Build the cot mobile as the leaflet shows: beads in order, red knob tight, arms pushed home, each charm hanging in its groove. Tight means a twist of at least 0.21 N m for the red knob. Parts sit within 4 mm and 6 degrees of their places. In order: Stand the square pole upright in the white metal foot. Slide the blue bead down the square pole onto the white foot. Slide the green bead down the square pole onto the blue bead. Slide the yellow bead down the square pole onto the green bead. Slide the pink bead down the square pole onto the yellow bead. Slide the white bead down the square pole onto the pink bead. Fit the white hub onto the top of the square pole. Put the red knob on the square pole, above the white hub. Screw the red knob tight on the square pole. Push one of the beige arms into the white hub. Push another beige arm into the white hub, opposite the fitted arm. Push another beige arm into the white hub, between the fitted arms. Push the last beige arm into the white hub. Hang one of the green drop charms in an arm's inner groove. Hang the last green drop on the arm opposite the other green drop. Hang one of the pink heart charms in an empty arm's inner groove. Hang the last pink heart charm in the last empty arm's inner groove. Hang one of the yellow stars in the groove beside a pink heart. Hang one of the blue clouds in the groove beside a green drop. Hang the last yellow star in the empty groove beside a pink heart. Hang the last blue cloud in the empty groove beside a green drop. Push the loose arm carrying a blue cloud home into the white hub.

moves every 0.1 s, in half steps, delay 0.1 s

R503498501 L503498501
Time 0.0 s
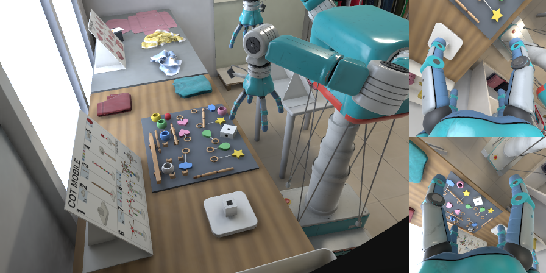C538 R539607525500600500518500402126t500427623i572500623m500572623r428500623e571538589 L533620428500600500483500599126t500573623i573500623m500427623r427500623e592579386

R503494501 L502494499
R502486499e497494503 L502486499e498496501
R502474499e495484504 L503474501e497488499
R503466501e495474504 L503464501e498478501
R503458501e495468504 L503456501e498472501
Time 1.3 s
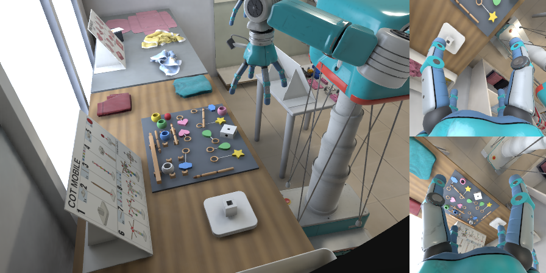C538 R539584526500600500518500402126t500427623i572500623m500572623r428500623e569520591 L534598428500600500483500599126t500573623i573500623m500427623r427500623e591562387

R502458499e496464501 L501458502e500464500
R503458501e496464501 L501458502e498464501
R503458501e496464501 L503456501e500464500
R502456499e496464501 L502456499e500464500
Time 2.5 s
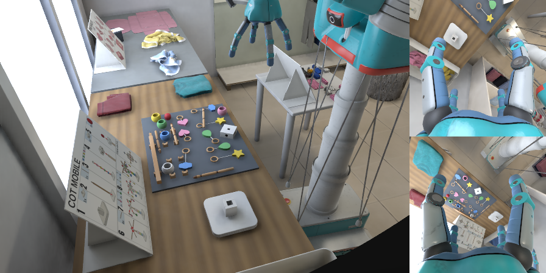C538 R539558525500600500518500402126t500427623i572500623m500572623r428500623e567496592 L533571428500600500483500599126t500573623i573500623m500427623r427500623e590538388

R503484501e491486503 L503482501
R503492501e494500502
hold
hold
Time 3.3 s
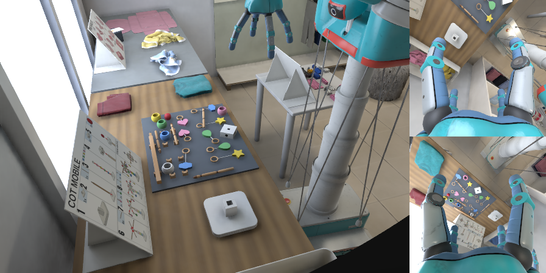C538 R539554525500600500518500402126t500427623i572500623m500572623r428500623e565493593 L533568428500600500483500599126t500573623i573500623m500427623r427500623e590534387

L435496490t500489500i488500500m500512500r512500500e469488538
L417498486t500491500i489500500m500511500r511500500
L410498484t500494500i489500500m500511500r511500500
L416496484t500495500i489500500m500511500r511500500
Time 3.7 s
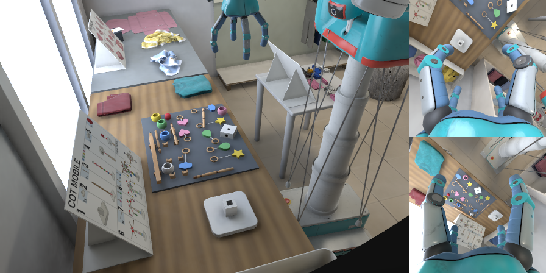C538 R539554525500600500518500402126t500427623i572500623m500572623r428500623e565493593 L517568425500600501483499599104t500559624i558500624m500442624r442500623e583532396

L437496488t500495500i489500500m500511500r511500500
L459496493t500494500i489500500m500511500r511500500
L480496496t500492500i489500500m500511500r511500500
Lt500492500i488500500m500512500r512500500
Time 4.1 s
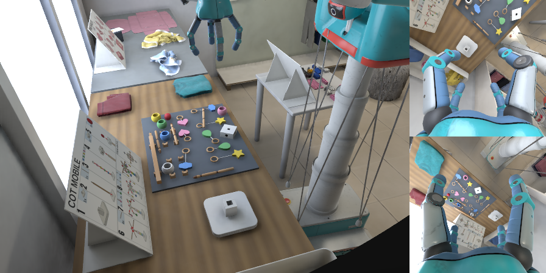C538 R539554526500600500518500402126t500427623i572500623m500572623r428500623e565493593 L505568423500600501483499599084t500552624i545500624m500455624r455500624e575531410

Lt500491500i488500500m500512500r512500500
Lt500492500i488500500m500512500r512500500
Lt500489500i487500500m500513500r513500500
Lt500488500i488500500m500512500r512500500
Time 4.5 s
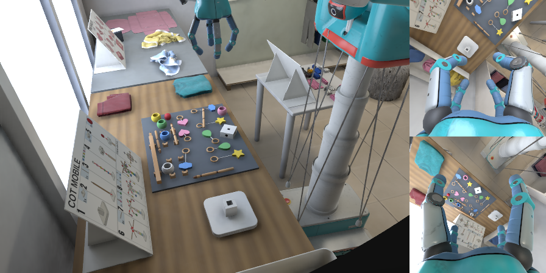C538 R539554525500600500518500402126t500427623i572500623m500572623r428500623e565493593 L504568423500600500484500599060t500542624i532500624m500468624r468500624e574531412

L504494501t500487500i494500500m500506500r506500500
Lt500487499i495500499m500505499r505500499
L504494501t500496499i493500498m500507498r507500498
Lt500491496i483500493m500517493r517500493
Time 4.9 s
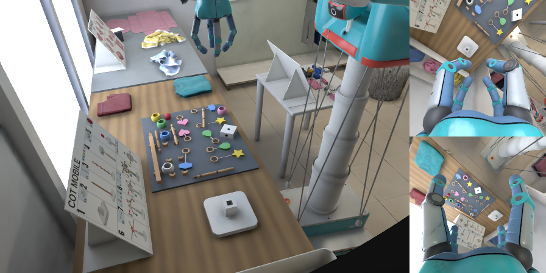C538 R539554525500600500518500402126t500427623i572500623m500572623r428500623e565493593 L505567423500600500483500599036t500527623i523500623m500477623r477500623e574531411

Lt500499499i498500499m500502499r502500499
Lt500492498i493500497m500507497r507500497
Lt500500502i508500503m500492503r492500503 B500500504
Lt500501502i506500503r494500503 B500500516
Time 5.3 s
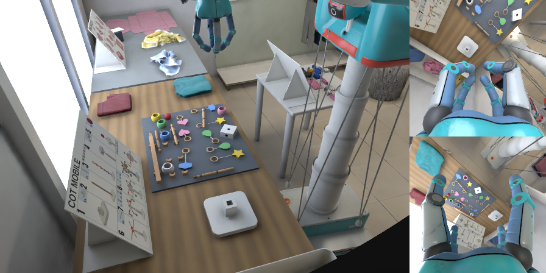C538 R539554525500600500518500402126t500427623i572500623m500572623r428500623e565493593 L505567423500600500483500599022t500521621i515500620m500485620r485500620e574531411

Lt500499500i498500500m500502500r502500500 B500500533
R503496497 L505496496t500500501i504500501m500496501r496500501 B500501548
Lm500497501 B500503558
L501498497 B500504564
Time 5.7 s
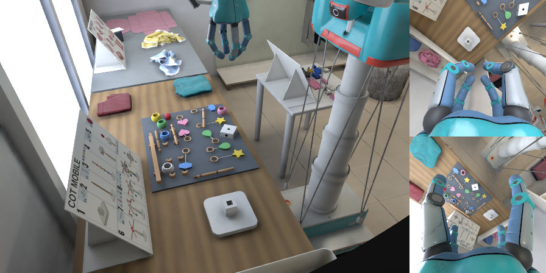C538 R538554515500600500529500404126t500427623i572500623m500572623r428500623e558493587 L515567410500600500473500596026t500521623i518500622m500482622r482500622e583531407

R500500500 B500507565
L503498501 B500509560
B500512548
B500514536
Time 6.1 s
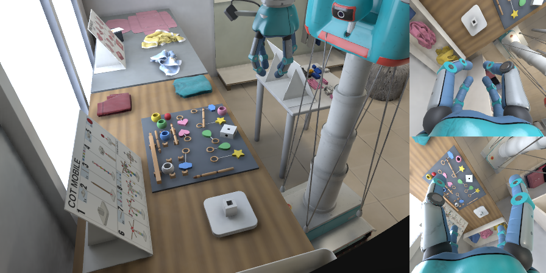C538 R539554497500600500546500411126t500427623i572500623m500572623r428500623e544493571 L536567389500600500455500589030t500522623i522500623m500479623r478500623e604531399

B501515521
L499496503 B504516512
R502496506 L499496504 B513517512
R503496501 L502496499 B527518516
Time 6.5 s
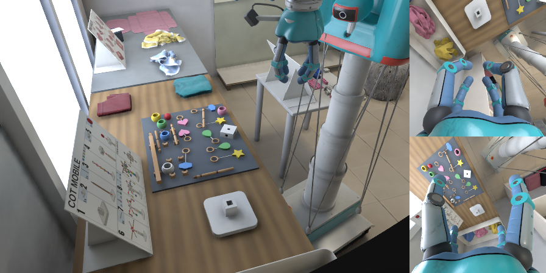C538 R539554490500600500553500415126t500427623i572500623m500572623r428500623e539493564 L545567383500600500448500586030t500522623i522500623m500478623r478500623e612531397

L497502492 B540518515
L489506493 B551517520
L495502498 B559516527
B563517531
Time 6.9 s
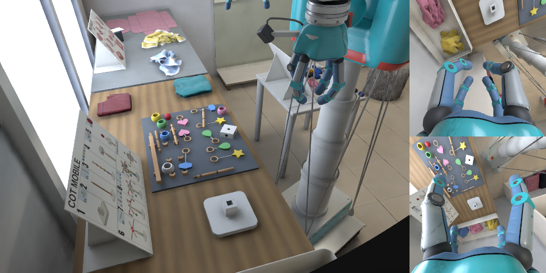C538 R528554467500600500563500422126t500427623i572500623m500572623r428500623e521493543 L546567361500600500438500579030t500522623i522500623m500478623r478500623e614531386

B564517529
R503498497 B560518525
B552518519
R503496508 L500494506 B542519509
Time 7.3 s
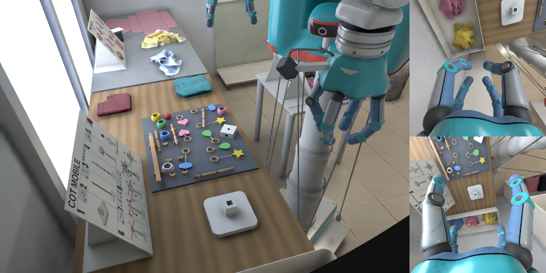C538 R514554436500600500574500433126t500427623i572500623m500572623r428500623e497493510 L549568334500600500427500568030t500522623i522500623m500478623r478500623e612531370

R508494510 L506492511 B528520496
B514521484
R508494510
L499494511
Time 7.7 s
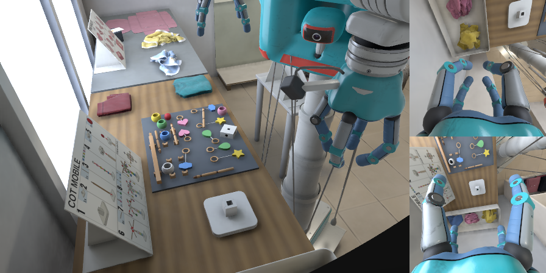C538 R510554428500600500575500434126t500427623i572500623m500572623r428500623e488493497 L546568327499600500426499567030t500522623i522500623m500478623r478500623e610531362

L500496500
L502500495
hold
hold
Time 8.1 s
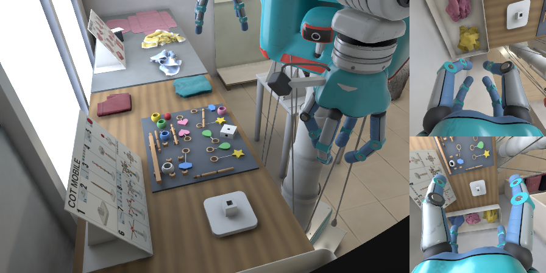C538 R509554429500600500575500434126t500427623i572500623m500572623r428500623e488493499 L545567327500600500426500568030t500522623i522500623m500478623r478500623e607531362

hold
R503496501
hold
R500500500t500504500i496500500m500496500r504500500 B500500500
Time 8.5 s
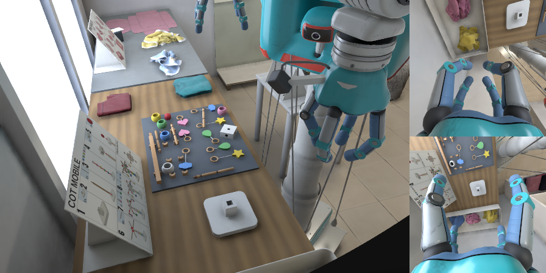C538 R509554430500600500575500433126t500427623i572500623m500572623r428500623e488493499 L545567328500600500426500568030t500522623i522500623m500478623r478500623e607531361

R492514507500492500500t500512500i488500500m500488500r512500500
R486530513500484500500
R473554514500476500500t500510499i490500499m500490499r510500499
R460576512500468500500t500507499i490500499m500490499r510500499
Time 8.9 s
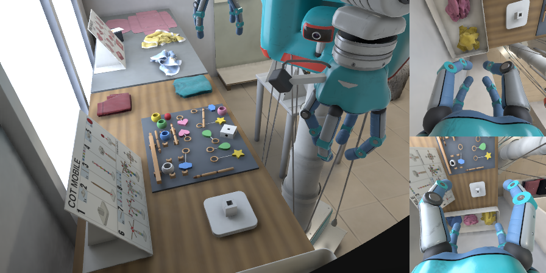C538 R507559432500600500580500440109t500438623i561500624m500561624r439500624e486495500 L545567329499600500426500568030t500522623i522500623m500478623r478500623e607531362

R453590516500460500500t500506500i489500500m500489500r511500500
R450596521500456500500t500505500i488500500m500488500r512500500
R450598521498456501500t500505500i487500500m500487500r513500500
R448600522498456501500t500507500i488500500m500488500r512500500 L505496502
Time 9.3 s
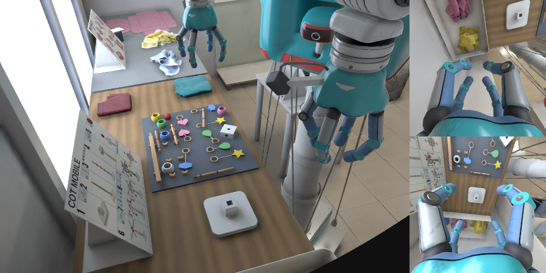C538 R496580435500600501594500467090t500446623i549500623m500549623r451500623e478505502 L544567328500600500426500568030t500522623i522500623m500478623r478500623e607531362

R448602520500454500500t500508500i488500500m500488500r512500500
R448602520500454500500t500509500i488500500m500488500r512500500e474554505
R448602520500454500500t500509500i495500500m500495500r505500500
R448600522499454503500t500511500i495500500m500495500r505500500
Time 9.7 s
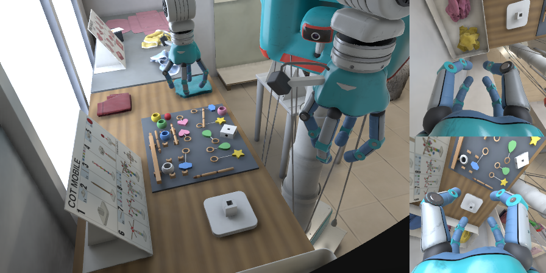C538 R484603439501600500600499501067t500455623i535500623m500535623r465500623e471518504 L545567328500600500426500568030t500522623i522500623m500478623r478500623e607531361

R448602522499454503500t500512500i497500500m500497500r503500500
R448600520498456501500t500505499i489500497m500489497r511500497
R446602521500456500500t500502500i499500500m500498500r501500500
R446600521500454500500t500505499i494500498m500494498r506500498
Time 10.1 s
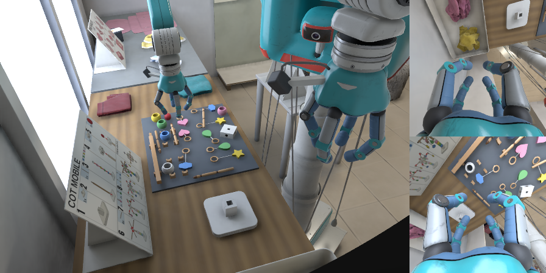C538 R472626443501600500594499535050t500466623i529500622m500529622r471500622e466532504 L545567328500600500426500568030t500522623i522500623m500478623r478500623e607531361

R448600522498454501500t500512497i487500496m500487496r513500496
R448600522498454501500t500501500i500500501m500501500r500500501e497566492
R446596521501454502500t500498501i506500502m500506502r494500502
R444594521501454502500m500510503
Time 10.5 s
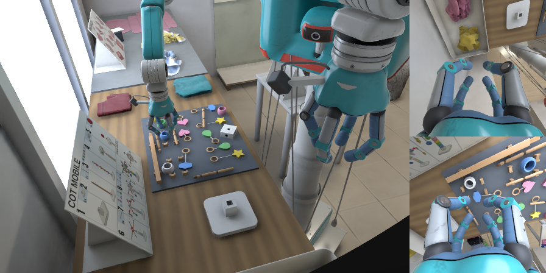C538 R460649447501600500576499565038t500472622i523500621m500523621r477500621e465547504 L545567328500600500426500568030t500522623i522500623m500478623r478500623e607531361

R446582523498460501500 L501498502
R450566521498466501500
R459544516498474501500
R472526512500482500500 L503496501
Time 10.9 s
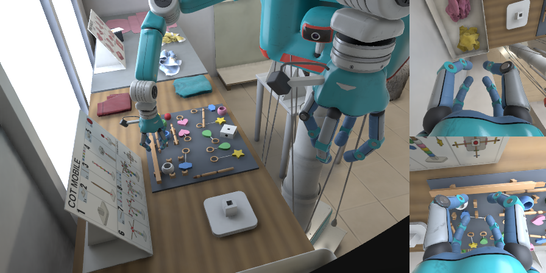C538 R448667451501600500555499584049t500469623i531500623m500531623r469500623e466563503 L544567328500600500426500568030t500522623i522500623m500478623r478500623e607531361

R486510507501490502500
hold
hold
hold
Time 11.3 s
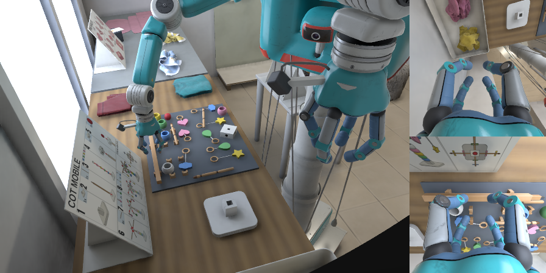C538 R446669452500600500549500587049t500469623i531500623m500531623r469500623e467567502 L545567328500600500426500568030t500522623i522500623m500478623r478500623e607531361

hold
hold
hold
R503494501
